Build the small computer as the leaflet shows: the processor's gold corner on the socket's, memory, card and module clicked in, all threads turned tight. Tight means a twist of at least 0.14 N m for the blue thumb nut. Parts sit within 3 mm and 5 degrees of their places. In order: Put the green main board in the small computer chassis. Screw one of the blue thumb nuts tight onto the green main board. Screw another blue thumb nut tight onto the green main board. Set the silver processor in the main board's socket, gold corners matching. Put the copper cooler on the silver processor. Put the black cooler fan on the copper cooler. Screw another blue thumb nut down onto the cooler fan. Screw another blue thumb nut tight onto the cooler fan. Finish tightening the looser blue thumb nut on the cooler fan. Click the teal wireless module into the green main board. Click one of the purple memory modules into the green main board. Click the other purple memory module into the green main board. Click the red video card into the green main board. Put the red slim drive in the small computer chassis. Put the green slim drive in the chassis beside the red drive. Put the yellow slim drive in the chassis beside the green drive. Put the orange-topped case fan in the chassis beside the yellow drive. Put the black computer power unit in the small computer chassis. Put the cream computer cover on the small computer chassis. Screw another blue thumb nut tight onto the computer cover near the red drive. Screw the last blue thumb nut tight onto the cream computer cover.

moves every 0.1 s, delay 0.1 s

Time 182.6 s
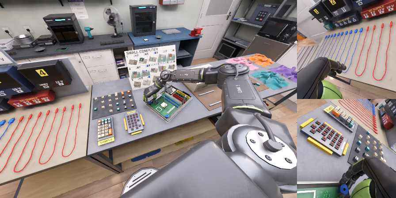C548 R501631359500600499402500478013t515529624i523558626m506557625r490541557l478542551e580554328 L356584244500600500589500455096t515512623i521394624m504394625r487393622l472396602e384578169 E472548

hold
Rt500510498i499493498m500493497
R503499500501496500500t500503499i500498499m500498499
R503499500501486500500t500499500i500501500m500501500r500499500
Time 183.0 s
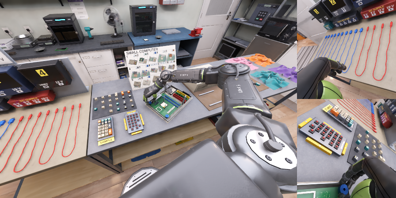C548 R502631359500600499403500477014t515529624i524558626m506557626r490543556l478542551e580554328 L356584244500600500589500455096t515512623i521394624m504394625r487393622l472396602e384578169 E472548

R502499499501475499500t500497500i499503500m500503500
R502500498500464499500t500494500i500504500m500504500
R502500498500457500500i500509499m500511499r500500503l500498504e461504515
R502500498500453500500t500499501i500508499m500511499r500499503l500499503
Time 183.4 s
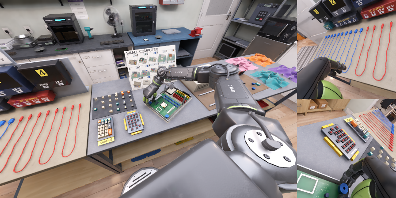C548 R502631359500600499426500432024t515524624i524564626m506563626r490542557l478541552e569557333 L356584244500600500589500455096t515512623i521394624m504394625r487393622l472396602e384578168 E472548

R501499499500454500500t500502501i500505500m500507500r500498507l501498506
R501500498500453499500i500501500m501500500r500499505l501499504
R501499498501453499500i500499500r500500504l500500503
R501499499501453499500m500498500r500500502l500500502
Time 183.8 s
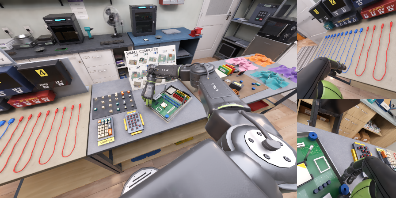C548 R502631359500600500488500401028t516526625i524569625m507569625r490541563l479539557e551558336 L356585243500600500589500455096t515512623i521394624m504394625r487393622l472396602e384578168 E472548

R502499500501453499500i500499500r500500502l500500502
R502499500501453499500r500500502
R502499500500454499500
R502500500500453500500
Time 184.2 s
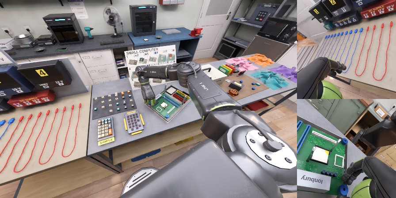C548 R503631359500600499556499417027t516526625i524568625m506568625r490540566l478539559e540557336 L356585243500600500589500455096t515512623i521394624m504394625r487393622l472396602e385578168 E472548

R502500500501454500500
R502499500501460500500e495487501
R502499500500468500500
R501499500500482500500
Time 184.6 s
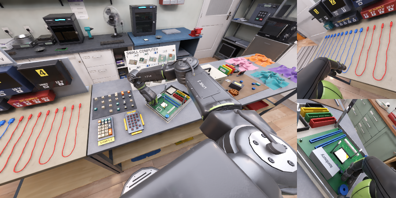C548 R503631359500600500594500465027t516526625i524568625m506568625r490541566l478539559e538552337 L356584244500600500589500455096t515512623i521394624m504394625r487393622l472396602e384578169 E472548

R501499500500494499500
hold
hold
Rt499506500i500495500m500495500
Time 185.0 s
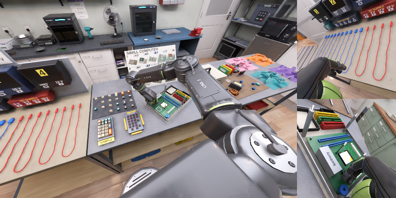C548 R503631359501600500595499470027t516526625i524568625m506568625r490541566l478539559e538551336 L356584244500600500589500455096t515512623i521394624m504394625r487393622l472396602e384578169 E472548

R501499499500501501500
R501499499500502501500t500506500i500495500m500495500
R502499499500502500500t500500499i500495500m500495500
Rt500499499i500495500m500495500
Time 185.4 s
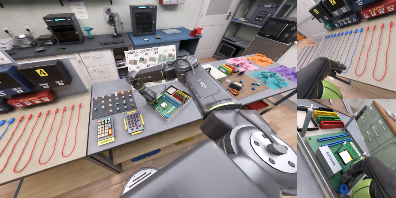C548 R503630359500600500595500468018t515529625i524562625m506562625r490541566l478539559e538551336 L356584243500600500589500455096t515512623i521394624m504394625r487393622l472396602e384578169 E472548

R502500499500501500500i500495500m500495500
R502500500500502500500i500495500m500495500
R501499500500504500500i500500499m500494500
R500499499500512500500t500506499i499498499m500498499
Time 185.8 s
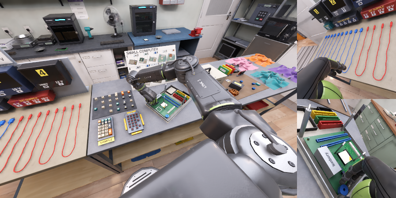C548 R503631359501600499594499465016t515526624i524557626m506557626r490541566l478539559e538552337 L356584244500600500589500455096t515512623i521394624m504394625r487393622l472396602e384578169 E472548

R500499500500523501500t501513497i499496498m500496497r500500498l501500498
R500499500501535501500t502519495i498492498m500494496r500500497
R501499499500543500500i498491497m499492495l501500497
R501499499500545500500i498490496m499491495r500500497
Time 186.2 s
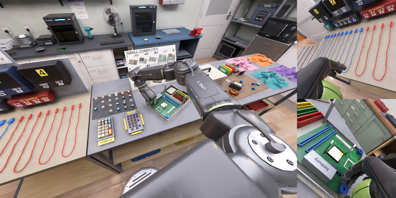C548 R503631359501600500566499425013t515530624i524558625m506558625r490540563l479539557e538555336 L356584244501600500589499455096t515512623i521394624m504394625r487393622l472396602e384578169 E472548

R501499499500546500500r500500497l500500498
R501499499500546501500t502514496i499492497m500493497l500500498
R501499499500546501500t502512497i499493498m500494498r500500497l500500498
R501499500500546500500t503514496m500493497l500501498
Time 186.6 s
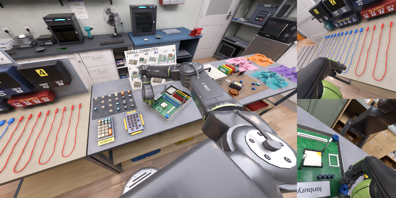C548 R502631359501600500501500400013t514530624i524557625m506557625r490540560l479540555e548558336 L356584243500600500589500455096t515512623i521394624m504394625r487393622l472396602e384578168 E472548

R501499500500545500500t503516495i498492497m500492496r500501497l500501498
R501499500501545500500t503517495i498491497m500491496l500501498e542496493
R501499500501546501500l500501498
R502499500500546501500r499501499
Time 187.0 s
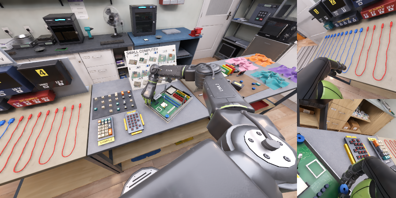C548 R502631359501600500436501423012t515530624i525557625m507557626r490541557l478541552e565557334 L356584243501600500589499455096t515512623i521394624m504394625r487393622l472396602e384578169 E472548

R502499500500545501500
R502499500501540500500
R502499500501533500500t504516495r500501499
R501499499501518501500
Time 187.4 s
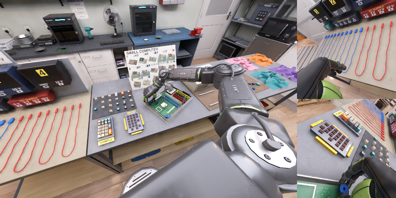C548 R502631359501600499404501473012t515530624i525558626m507558626r490542557l478541551e579555329 L356584244500600500589500455096t515512623i521394624m504394625r487393622l472396602e384578169 E472548

hold
hold
hold
hold
R502499499500500500500
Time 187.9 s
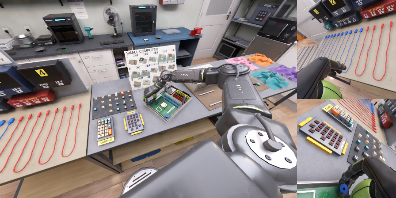C548 R502631359500600500402500478012t515530624i525558626m507557626r490543556l478541551e581555328 L356584244500600500589500455096t515512623i521394624m504394625r487393622l472396602e384578168 E472548

Rt502508498i498495498m499495498
R502499499500499499500t500499500i500499500m500499500
R502499499500492499500t500498500i500502500m500502500e494498503
R502499499500482500500t500496500i500504500m501504500
R501499499500470500500t500493500i501510500m500510499r500499502l500499502
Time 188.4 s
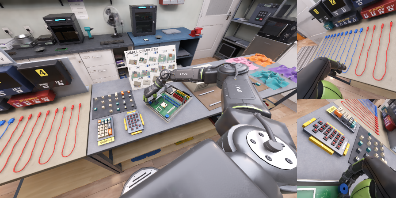C548 R502630359501600500406501466017t515528624i525561626m506560626r490543556l478541551e578554329 L356584244500600500589500455096t515512623i521394624m504394625r487393622l472396602e384578169 E472548

R501500498500460500500t500497500i499509499m500510499r500497503l500499504
R501500498500455500500t500500501i499505500r500498506l500499503
R500499499500454500500t500502500i499501500m500501500r500499504l501499505
R500499499500454500500l501499504
